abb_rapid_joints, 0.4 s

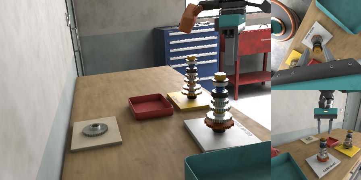R joints -51 0 89 0 91 72, 430 460 247, -1 0 -100, 35 94 0, 46. Camera 554 1173 402, 21 -93 -32, -98 -19 -8
MoveAbsJ [-51.1,-0.5,89.1,0.5,91.3,71.8], vmax, fine, tool0;
g_MoveTo 45.8;

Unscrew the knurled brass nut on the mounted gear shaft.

MoveAbsJ [-48.3,0.6,88.1,0.0,91.2,72.1], vmax, fine, tool0;
